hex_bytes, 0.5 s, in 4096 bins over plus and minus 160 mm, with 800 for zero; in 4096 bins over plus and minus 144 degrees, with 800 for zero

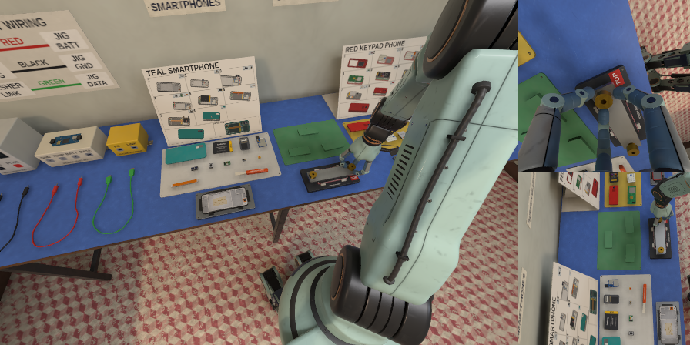R 354 616 417, 0 100 0, -68 1 -73, 33, tips 0 -24 147, 21 12 146, -21 12 146. Camera 1490, 0 85 53, 100 0 0

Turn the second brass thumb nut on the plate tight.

7FF8048007FF800808D8F8008448007C47E68028437DE801
